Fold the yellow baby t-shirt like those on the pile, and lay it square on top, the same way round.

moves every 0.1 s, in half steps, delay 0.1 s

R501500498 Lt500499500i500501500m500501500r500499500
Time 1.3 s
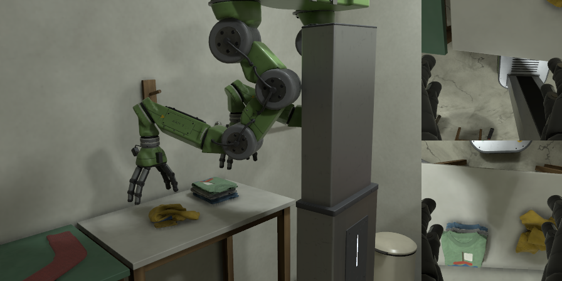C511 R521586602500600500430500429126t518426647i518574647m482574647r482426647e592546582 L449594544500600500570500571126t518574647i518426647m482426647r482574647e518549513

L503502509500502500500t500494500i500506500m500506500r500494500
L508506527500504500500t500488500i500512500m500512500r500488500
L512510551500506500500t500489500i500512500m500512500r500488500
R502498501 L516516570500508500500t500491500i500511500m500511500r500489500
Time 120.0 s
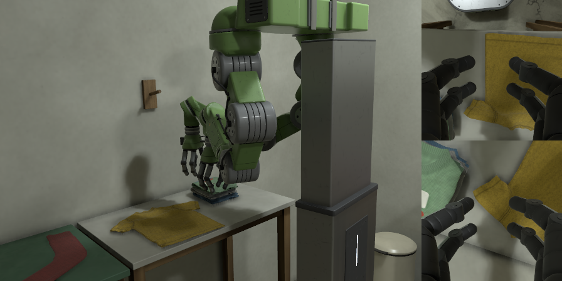C511 R478601629499600501460500408040t519472647i518528646m482527647r482472646e546564600 L498604584500600500422500437039t518527647i518472647m482472646r482528647e515567513

R503516499e499516502 L503516499e500516500
R503532499e499532502 L503532499e500534500
R501548498e500544500 L501546498e500546500
R501552498e500548500 L500552500e500550500
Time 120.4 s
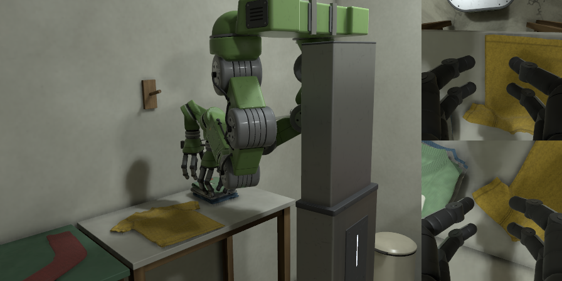C511 R478606629499600501460500408040t519472647i518528646m482527647r482472646e546567600 L498609584500600500422500437039t518527647i518472647m482472646r482528647e515570513

R501550498e500550500 L501550498e500548500
R503544499e497548501 L503546499e500546500
R503540499e497544501 L503540499e500544500
R503530499e496536502 L501532498e499538502
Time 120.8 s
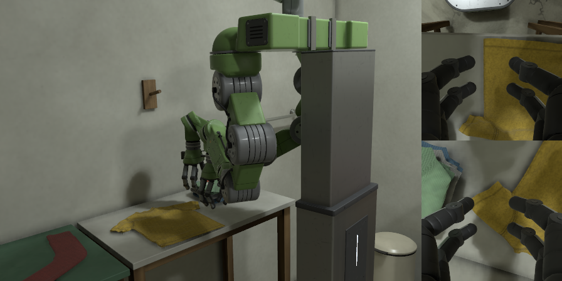C511 R478617629499600501460500408040t519472647i518528646m482527647r482472646e546578600 L498620584500600500422500437039t518527647i518472647m482472646r482528647e515581513

R501514498e496520502 Le499520502
hold
hold
R503500499
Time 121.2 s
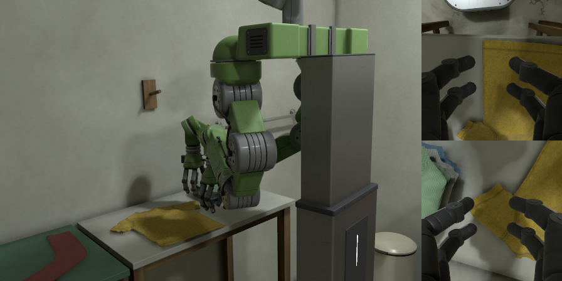C511 R478620629499600501460500408040t519472647i518528646m482527647r482472646e545583600 L498622584500600500422500437039t518527647i518472647m482472646r482528647e515585513

L503500499
Rt500502500i500498500m500497500r500502500 L503502499t500497500i500503500m500502500r500498500
R501512503t500505500i500495500m500495500r500505500 L503510499t500495500i500505500m500505500r500495500
R500526507m500495500 L503522502t500495500i500505500
R498534511t500504500i500495500m500496500r500505500 L505528503t500496500i500504500m500505500r500495500
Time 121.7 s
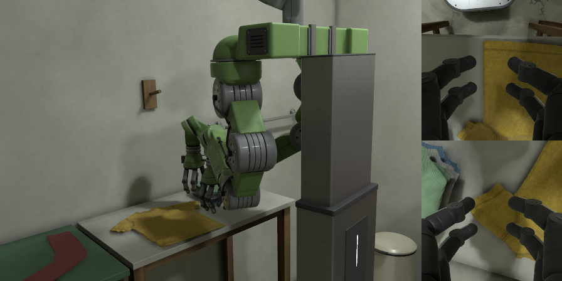C511 R478621629499600501460500408036t519474647i518526646m482525647r482474646e546583600 L498623584500600500422500437034t518525647i518475647m482474646r482526647e515586513

R498534511500502500500t500503499i500496499m500495499r500504499 L505528503t500494498i500509498m500508498r500492498
R498534511t500510497i500486496m500485495r500514496 L506528502t500499500i500501500m500501500r500499500e501508496
R498534511500500500500t500501500i500498500m500497500r500502500 L506528502m500500501
R499534509i500502501m500504501r500497501 L506528502m500498501r500502501
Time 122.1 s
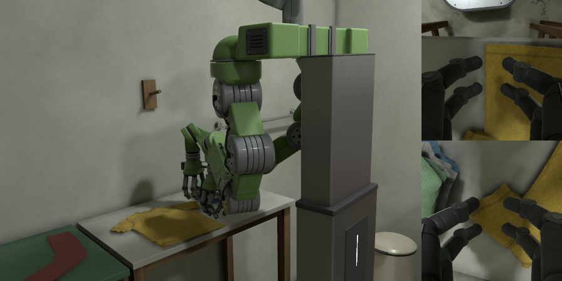C511 R477628632500600500459500409023t519481645i518519645m482517645r482481645e545586601 L499630585500600500422500437021t518519646i518481646m482481646r482519646e515589513

R499530509500500500500i500506502r500494502 L505524503i500499500
R500520507 L503516502
R501508503
L501500498
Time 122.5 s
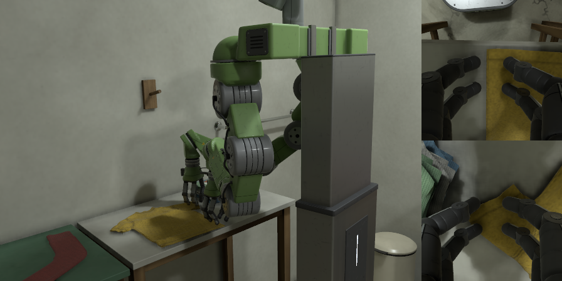C511 R476635634500600500459500409025t519479646i518521646m482521646r482479646e545587602 L500635585500600500422500437025t518521647i518479646m482479647r482521647e515591512

hold
hold
hold
L502502501
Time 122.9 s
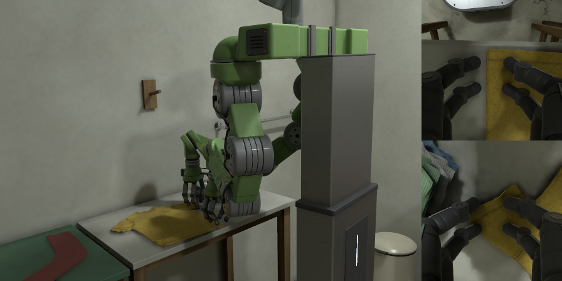C511 R476635634500600500459500409026t519479646i518521646m482521646r482479646e545588602 L500635585500600500422500437025t518521647i518479646m482479647r482521647e515591512

R501504498 L502504501
R501508498 L501508498
R501510498 L501508498
R501508498 L501510498
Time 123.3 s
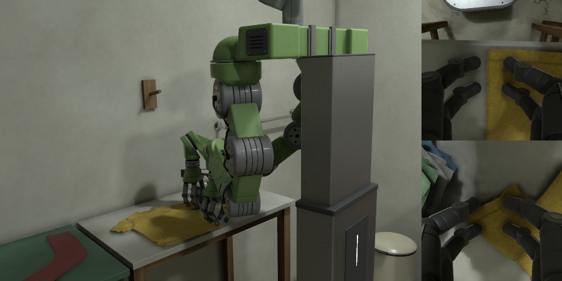C511 R476636634500600500459500409026t519479646i518521646m482521646r482479646e545588602 L499636585500600500422500437025t518521647i518479646m482479647r482521647e515591512

R503506499 L503510499
L503508499
L501506498t500501500
hold
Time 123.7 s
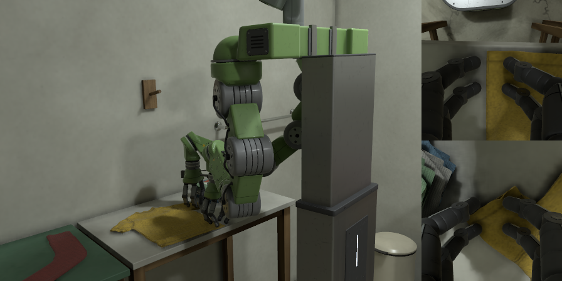C511 R476637634500600500459500409026t519479646i518521646m482521646r482479646e545588602 L499637585499600500422500437025t518521646i518479646m482479647r482521646e515592512

R503506499 L501504498
R501506498 Lm500501500
R499504497t500506498i500491497m500491497r500509497 L499502497t500492497i500513495m500514495r500488496
R498504499t500514495i500480493m500480493r500520493 L498502496t500481492i500528487m500528487r500473488
R498504499t500523490i500468484m500468484r500532484 L498502496t500472486i500539478m500539477r500461478
R497500498t500498502i500504503m500504503r500496503 L499502494t500476488i500532481m500532480r500468480
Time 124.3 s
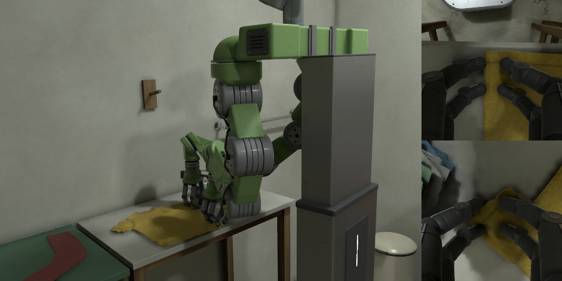C511 R476637634500600500459500409011t519486644i518513643m482513644r482487644e545588602 L499637585500600500422500437005t518512643i518491642m482492642r482510642e515592512

R497498498t500493504i500508505m500504503r500496503 L499502494r500469481
R497500498t500506498i500491497m500487495r500513495 L497504493t500478488
R497504498t500522488i500470482m500469482r500530482 L496506495t500477487i500530480m500531480r500468479
R497504498t500527484i500465476m500465476r500535476 L496506495i500531480r500468479
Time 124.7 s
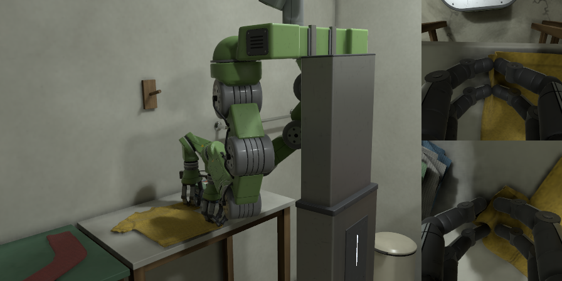C511 R475637634500600500459500409003t519489644i518508643m482509643r482492643e544588602 L498638584500600500422500437000t518509643i518494642m482494642r482508642e515592511

R497504498t500523486i500471479m500465476 L496506495m500532479
R497504498i500471480 Lt500477487r500468479
Li500532479m500531478
Rr500535477 L501504496t500476486m500531478
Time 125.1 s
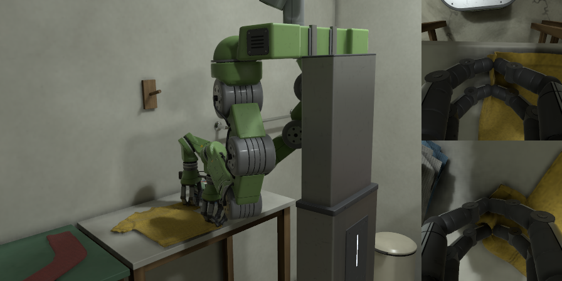C511 R474638633500600500459500409000t519493643i518502641m482508643r482493643e543587602 L498638584500600500422500437000t518508643i518494642m482495642r482505642e516592511

R501504498i500471479
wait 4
R499498497499502497500 L501500496501500498500
R496490495499504497500 L499496494
R494478491500506500500 L496488495501500498500i500533478
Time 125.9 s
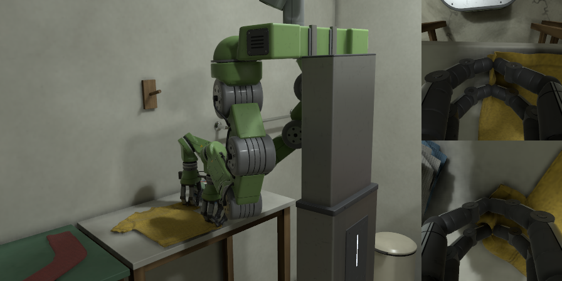C511 R474638633500600500459500409000t519493643i518502641m482508643r482493643e543587602 L498638584500600500422500437000t518508643i518494642m482495642r482505642e516592510

R492468490500506500500m500464476 L496482495502500497500m500532478
R492466490500508500500 L499478494r500469479
R492464490500508500500r500535476 L499480494501500498500
R494466491500508500500m500464475 L498480496502500497500
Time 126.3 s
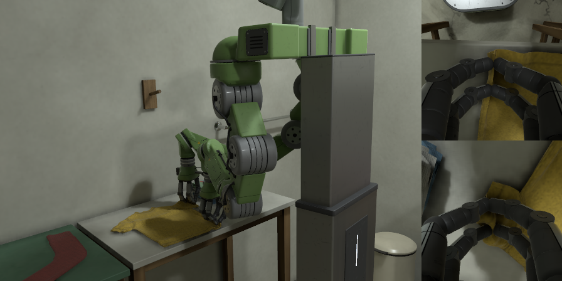C511 R472632632500600500455500411000t519493643i518502641m482508644r482493643e541585602 L497635582502600501423503437000t518509644i518494642m482495642r482505642e516591510

R493468493500508500500i500470479 L496480495m500532477
R493474493498506499500 L498484496501500498500
R494480494498504499500 L499488497
R499488497t500523486
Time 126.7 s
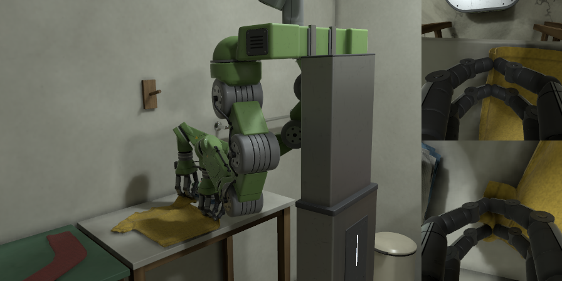C511 R470626630501600500450500414000t519493643i518502641m482508644r482493643e539583602 L496631582504600503423505437000t518509644i518494642m482495643r482505642e516589510

L501498498500500500500
hold
hold
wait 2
R503500499
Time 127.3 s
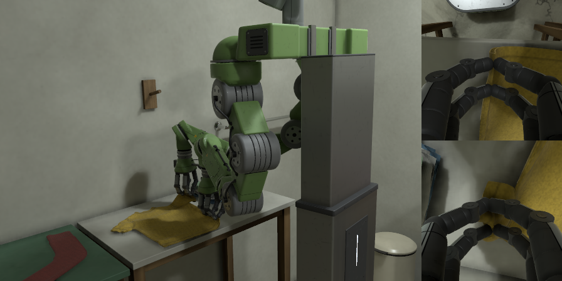C511 R470624630501600499449500414000t519493643i518502641m482508644r482493643e538582602 L496630582504600503423505437000t518509644i518494642m482495643r482505642e516589510

hold
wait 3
R494496494503506499500 L499498497504500498500
R488492489503510499500 L494496494505500496500
R479488481503516499500 L491496492507500493500
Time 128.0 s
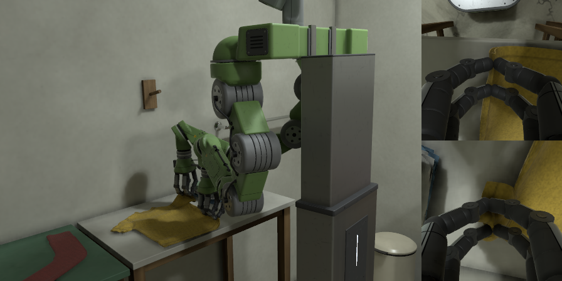C511 R469624629501600500447501415000t519493643i518502641m482508644r482493643e538582602 L495630582505600504423507437000t518509644i518494642m482495643r482505642e516589509

R472484477503522499500 L489494491509500489500
R470484473503524499500 L489494488509500489500
R470484473503524499500 L489492488509500489500
R472484474504524498500 L488494489509500489500
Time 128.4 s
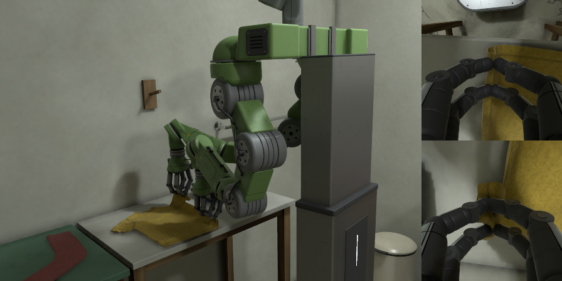C511 R463621624502600502434503425000t519493643i518502641m482508644r482493643e533579601 L493629580512599510424516438000t518509644i518494642m482495643r482505642e518589507

R472484474504524498500 L488494489509500489500
R472490474503522499500 L488496489509500489500
R472494477504522501500 L488500489508500488500
R473502475504520501500 L489504488509500487500
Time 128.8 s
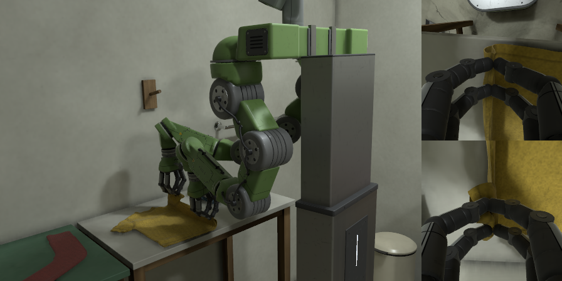C511 R456619619504600504423506437000t519493643i518502641m482508644r482493643e527576599 L490628578521596517425527439000t518509644i518494642m482495643r482505642e520589506

R475508476505520503500 L489506488511500488500
R477512477505520503500 L489506488511500488500
R477512477506520502500 L491506489512500486500
R475510476506520502500 L489506491512500486500
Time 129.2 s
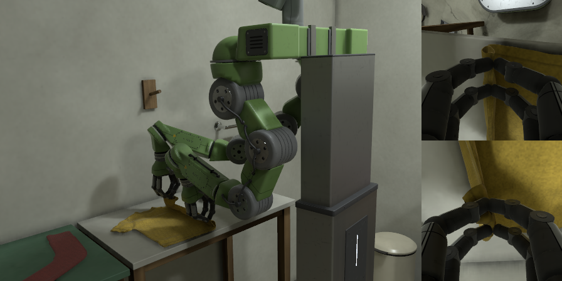C511 R450621614504600507414507450000t519493643i518502641m482508644r482493643e523574596 L487629575530592524428539442000t518508644i518494642m482495643r482505642e522589507

R475510476506520502500 L488508489511500488500
R477514480505518503500e488488492 L489508491511500488500e499510509
R481516482505516503500e487488491 L492508490511500488500e497510508
R486518486504514505500e488492492 L496506492509498489500e497508508
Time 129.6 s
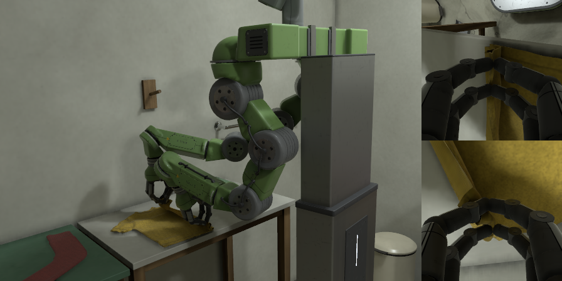C511 R445624610505599511408508463000t519493643i518502641m482508644r482493643e518570593 L485631573539586532433550446000t518508644i518494642m482495643r482505642e522590508

R487520487502514504500e493492493 L494506494508500491500t500475485
R487522487502512504500e492494494 L496508495508500491500
R489520488502512504500 L496510495506500492500i500533477
R492516490502510504500 L496508495504500493500
